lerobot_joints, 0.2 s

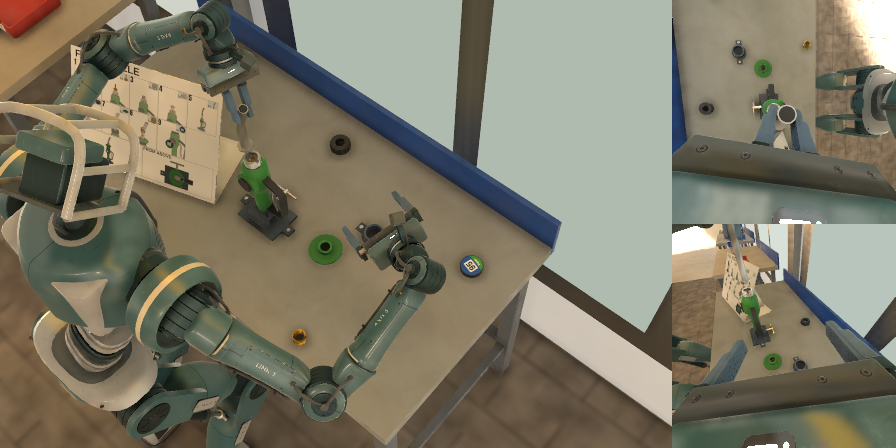R joints 21 54 14 94 -62 90 -64, 451 -337 327, 32 89 -33, 94 -27 19, 110. L joints 98 18 -65 81 -67 101 -31, 435 -4 403, -18 -39 -90, -97 24 9, 20. Torso joints 342. Base. Camera -205 -977 1826, 34 39 -86, 66 -75 -8
{"right_j1.pos": 21.0, "right_j2.pos": 53.8, "right_j3.pos": 13.6, "right_j4.pos": 94.4, "right_j5.pos": -62.4, "right_j6.pos": 89.5, "right_j7.pos": -64.4, "right_grip.pos": 100, "left_j1.pos": 98.0, "left_j2.pos": 18.1, "left_j3.pos": -64.8, "left_j4.pos": 81.1, "left_j5.pos": -66.8, "left_j6.pos": 100.7, "left_j7.pos": -30.6, "left_grip.pos": 18, "t1.pos": 342.4, "forward.pos": 0.0, "left.pos": 0.0, "turn_left.pos": 0.0}

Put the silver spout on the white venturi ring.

{"right_j1.pos": 21.0, "right_j2.pos": 53.8, "right_j3.pos": 13.6, "right_j4.pos": 94.3, "right_j5.pos": -62.4, "right_j6.pos": 89.6, "right_j7.pos": -64.4, "right_grip.pos": 100, "left_j1.pos": 97.8, "left_j2.pos": 17.5, "left_j3.pos": -65.1, "left_j4.pos": 81.0, "left_j5.pos": -67.1, "left_j6.pos": 100.3, "left_j7.pos": -30.3, "left_grip.pos": 0, "t1.pos": 342.4, "forward.pos": -0.1, "left.pos": -0.2, "turn_left.pos": 0.0}
